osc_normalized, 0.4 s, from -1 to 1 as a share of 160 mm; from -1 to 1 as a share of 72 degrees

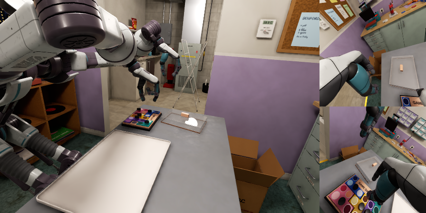R 639 94 132, 2 3 -100, 100 4 2, 23, tips 21 28 154, 22 89 155, 9 54 92. L 741 229 249, 0 -1 -100, -98 -19 0, 38, tips 21 -28 153, 30 -86 155, 6 -86 155. Camera 718 -738 412, -2 93 -36, 100 5 6

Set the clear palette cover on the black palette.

[-0.053, -0.642, 0.083, -0.003, 0.005, 0.074, 0.61, 0.000, 0.000, 0.000, 0.000, 0.000, 0.000, 0.000, 0.000, 0.000, 0.317, -0.380, -0.502, -0.004, 0.002, 0.351, 0.45, -0.001, -0.002, -0.001, 0.000, 0.012, 0.000, 0.000, 0.014, 0.000]
